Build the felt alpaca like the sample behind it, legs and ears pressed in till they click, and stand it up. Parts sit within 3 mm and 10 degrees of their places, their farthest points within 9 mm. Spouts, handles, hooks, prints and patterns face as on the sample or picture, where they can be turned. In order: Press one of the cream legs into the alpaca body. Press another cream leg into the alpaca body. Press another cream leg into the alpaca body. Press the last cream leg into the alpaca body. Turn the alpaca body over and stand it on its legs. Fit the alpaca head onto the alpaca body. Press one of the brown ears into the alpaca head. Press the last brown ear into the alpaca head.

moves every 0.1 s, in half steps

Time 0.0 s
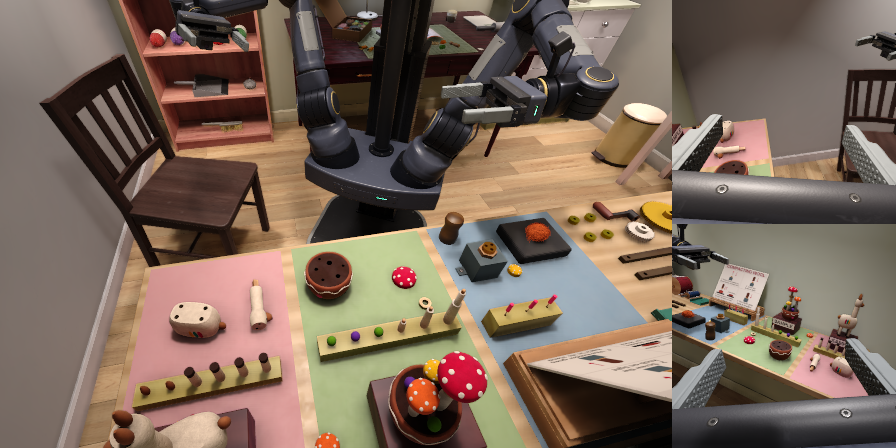C547 R441569452555507417420473446110e476559542 L555570387400507497498513599110e619552466

hold
B503498505
B512494518
R498500499 B523489536
B534484552
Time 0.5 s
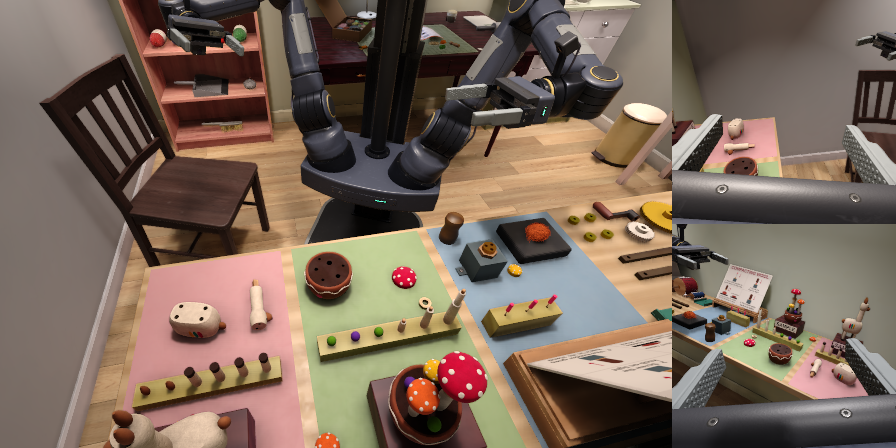C547 R440569441560507420424473440110e470559535 L557570383401507490491513599110e617552466

B541481562
B545480568
B544481565
B539483559
B531486548
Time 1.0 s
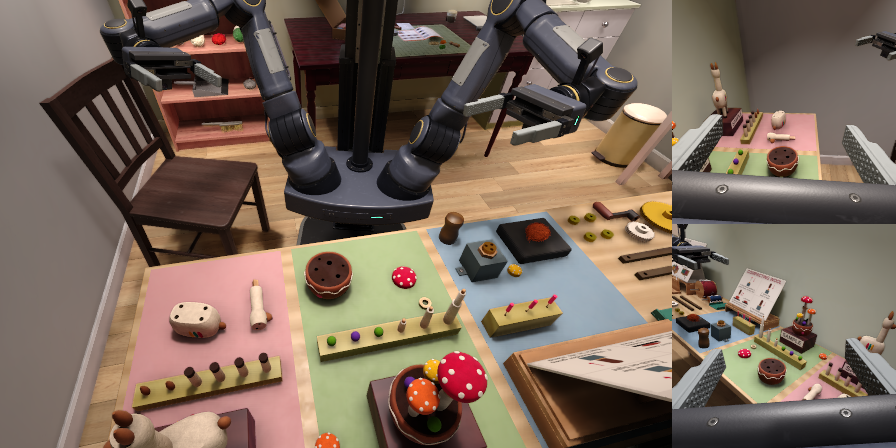C547 R439570400577507436440474425110e447559499 L566570370406507468469513594110e606552465

B521490534
R502498504 L502498504 B509495515
hold
hold
hold
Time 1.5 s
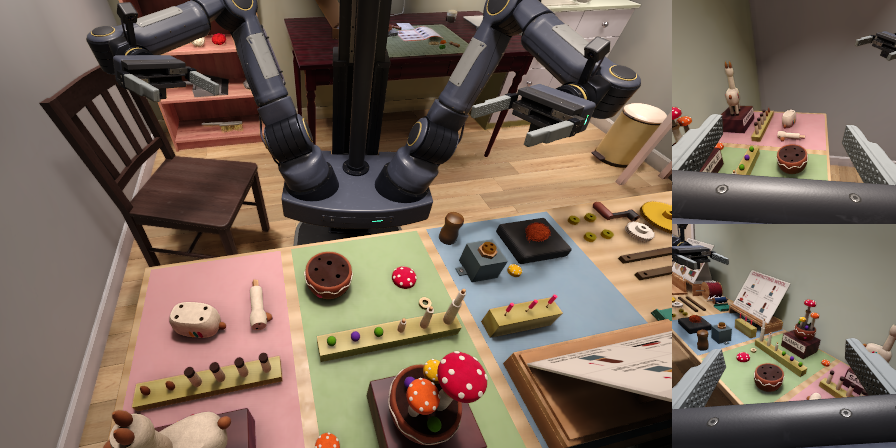C547 R440569393579507439443473422110e443559489 L569570369407507464465513593110e603552465

hold
hold
hold
R512498484507492500460
R523498465517484498460
R533500443526480499460
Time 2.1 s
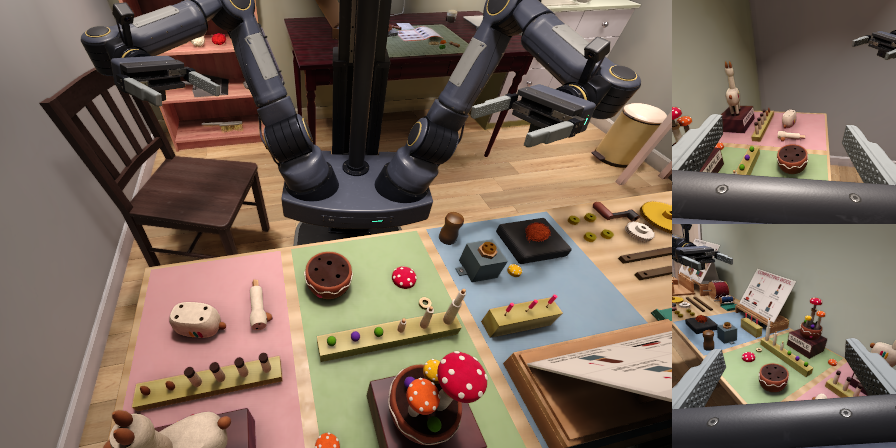C547 R442569390583510444447478418110e442557483 L569570369407507464465513593110e603552464

R540502431531480499500
R548510417535482499460
R551520412537486500460
R550530406536496502460
R547538407534504506470
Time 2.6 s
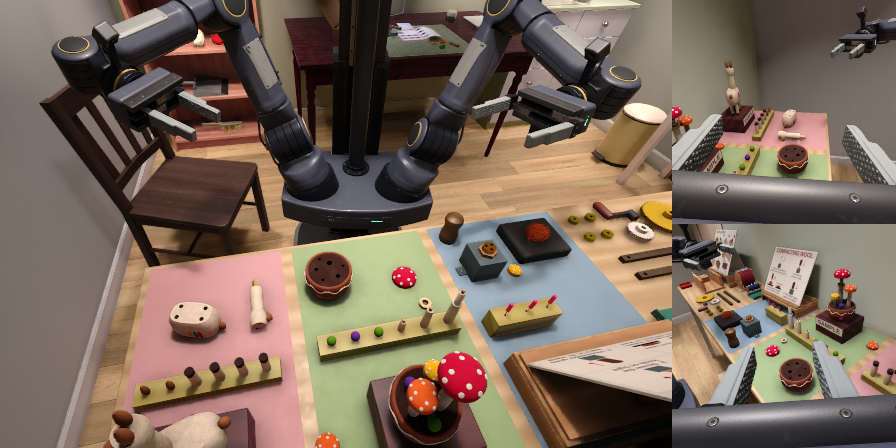C547 R454573368589525461459505409044e444551456 L569570369407507464465513593110e603552464

R548546405533514507500
R544552408531520511500
R537556415525526512500
R533560420522530515500
R527558430519534515500
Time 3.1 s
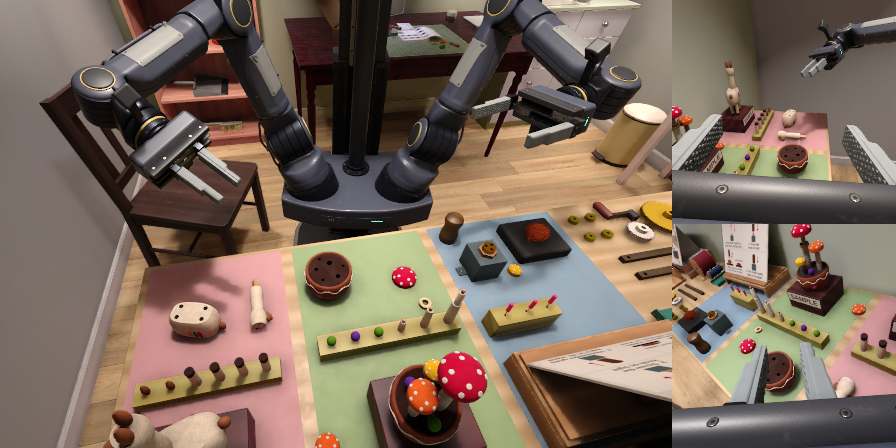C547 R465587344578543455442523422028e449550442 L569570369407507464465513593110e603552464

R525560433518536517500
R521558440515536518500
R519556444512536519500e529496482
R517556447511536518500
R515556451510536519500
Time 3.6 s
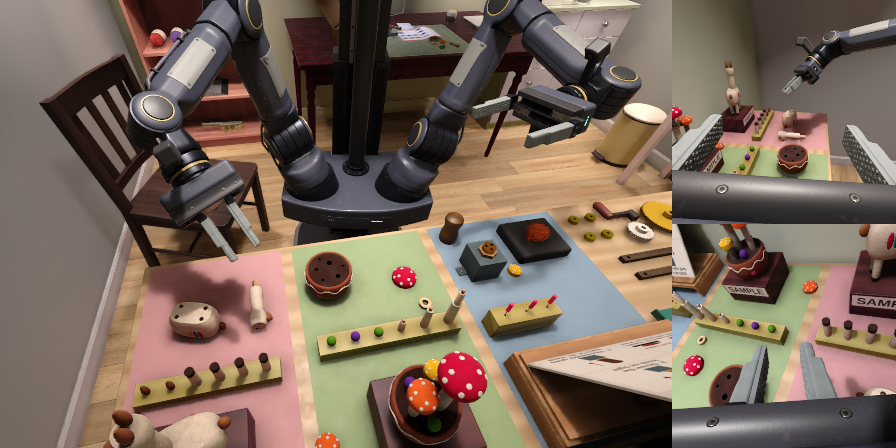C547 R471603328554561442418522447028e456550436 L569570369407507464465513593110e603552464

R511556453510536519500
R514556455508536518500
R512556456508536518500
R511554458505536519500
R510550462505534519500
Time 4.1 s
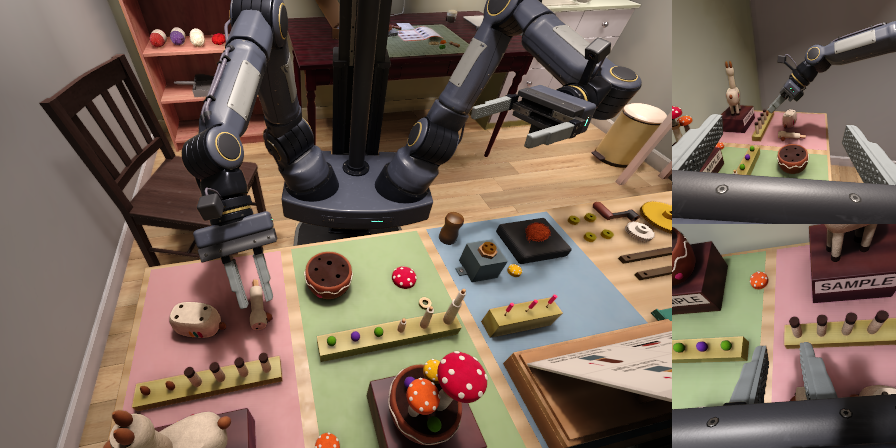C547 R474618316523572435403510477028e471550427 L569570369407507464465513593110e603552464

R509546468504530516500
R507536476504524514500
R505526484502516508500
R501514491501508505500
hold
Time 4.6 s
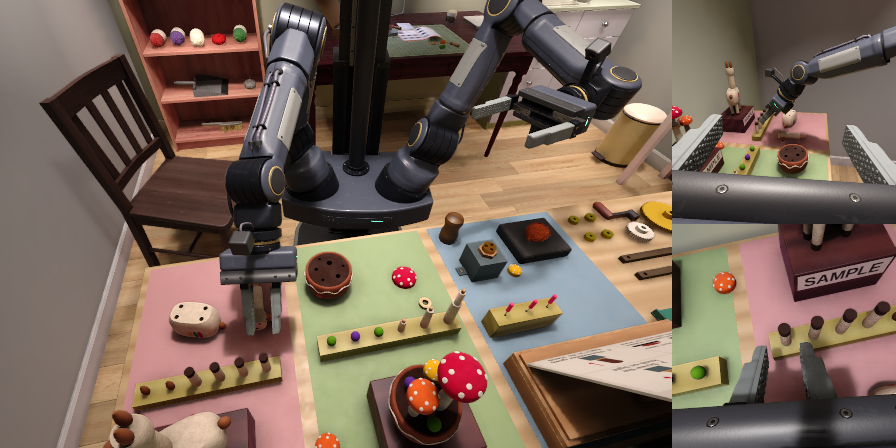C547 R476626309503576435400500495028e487555420 L569570369407507464465513593110e603552465

hold
hold
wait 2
R500498504
hold
hold
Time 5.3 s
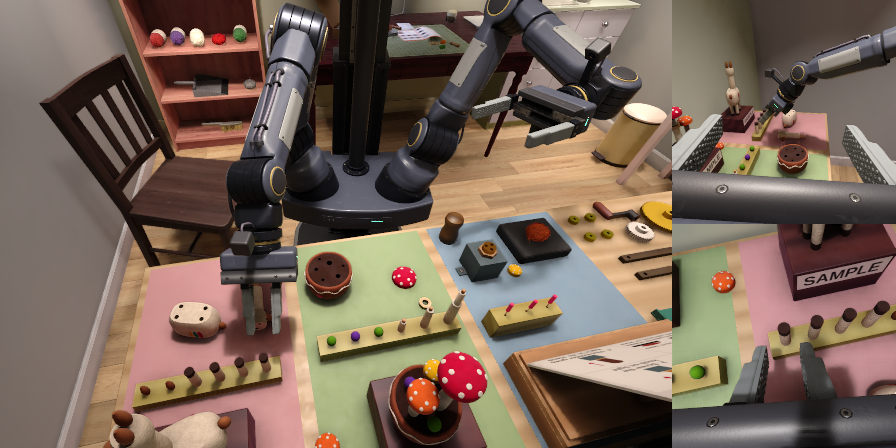C547 R476626310503576435400500495028e488554420 L569570369407507464465513593110e603552465

hold
R499512490
R500526477498502499500
R499536469
R499536469
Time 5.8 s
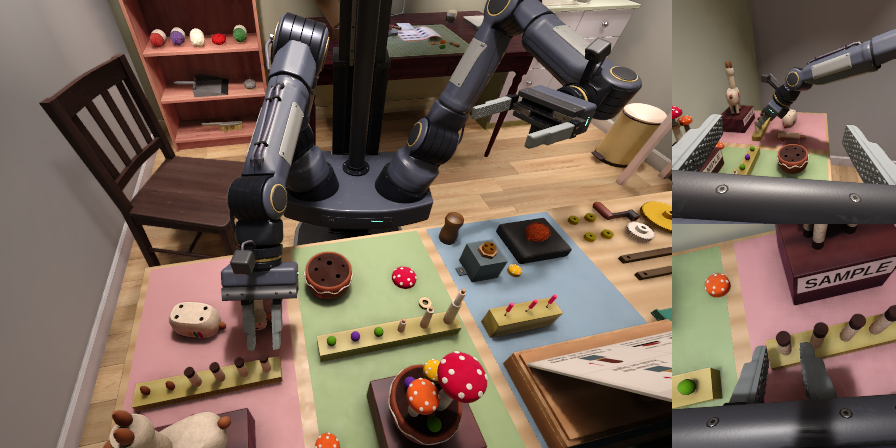C547 R476632305502575434400500496028e488557415 L569570369407507464465513593110e603552464

R499532474
R500524477
R500512488
R499504497
hold
R499498502500500500472
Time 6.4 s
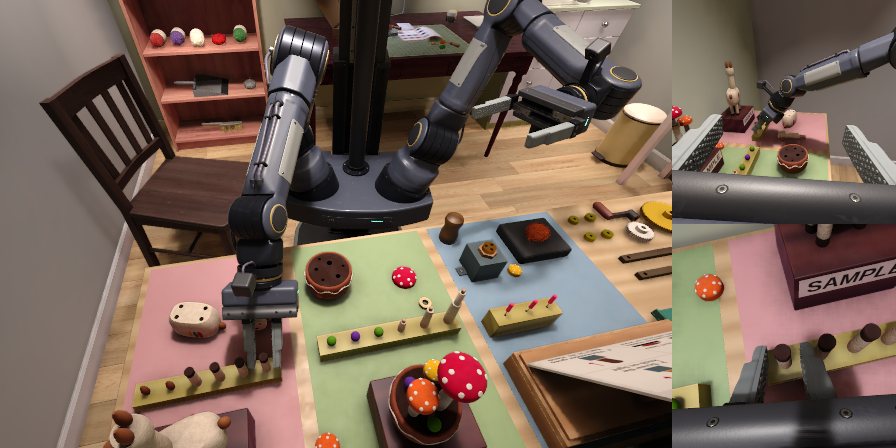C547 R476637301502575434400500496028e488560410 L569570369407507464465513593110e603552465

hold
hold
hold
hold
hold
R499494502
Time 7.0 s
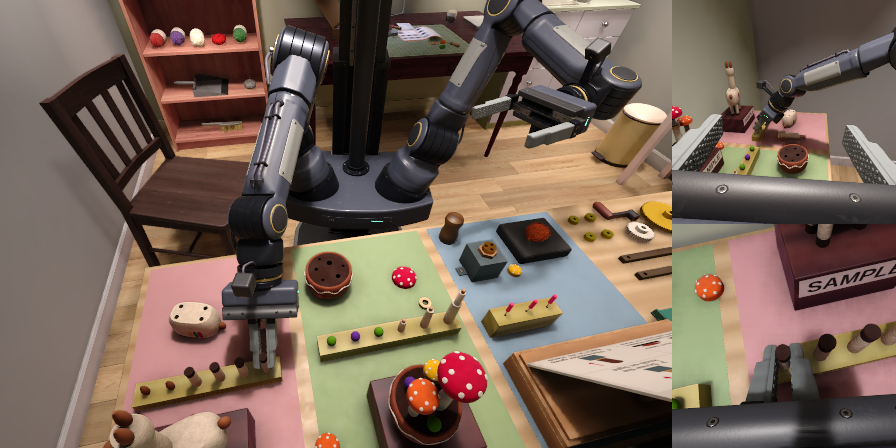C547 R476637301502575434400500496010e488560410 L569570369407507464465513593110e603552465

R496470502
R492442507
R469428521500502500500
R442432536500504500500
R421452549500506500500
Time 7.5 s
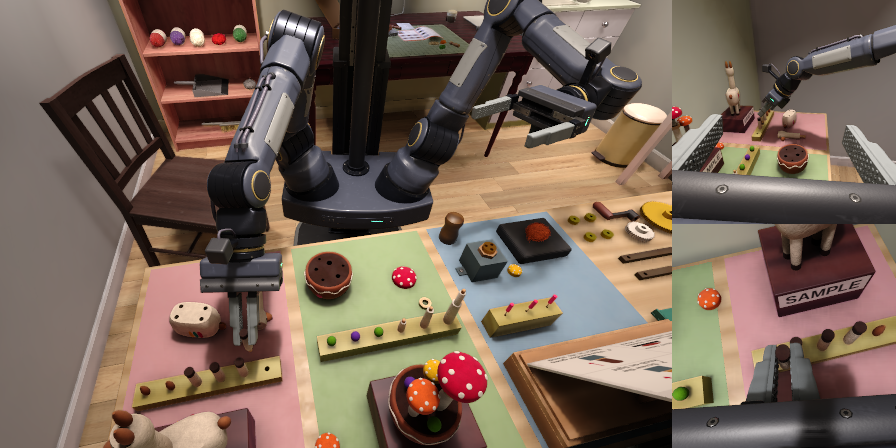C547 R468622306501575434400500498010e486556416 L569570369407507464465513593110e603552465

R410470556500508500500
R415488555500506500500
R421494549500506500500
R436496539
R455496530500504500500
